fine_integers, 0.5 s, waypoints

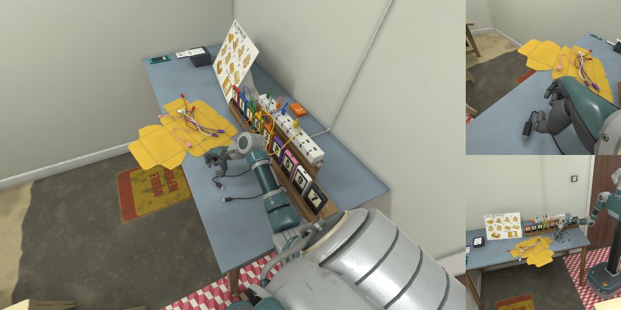R 525 -293 840, -2 37 -93, 100 5 0, 18, tips 17 23 106, 17 69 108, 6 44 74, -10 40 66, -21 39 60. Base. Head -39 50. Camera 112 -53 1509, 49 -40 -77, -63 -77 0
52500,-29266,84030,-19544,-20616,-3846,1802,1681,2338,10643,1692,6906,10807,591,4374,7424,-964,4014,6603,-2130,3912,5973,0,0,0,-6875,8777

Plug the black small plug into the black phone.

52633,-29406,86290,-19534,-20605,-3842,1024,1777,2901,10654,1796,6378,10799,567,4391,7384,-967,4015,6607,-2109,3945,5987,-24,65,-10,-6883,8778
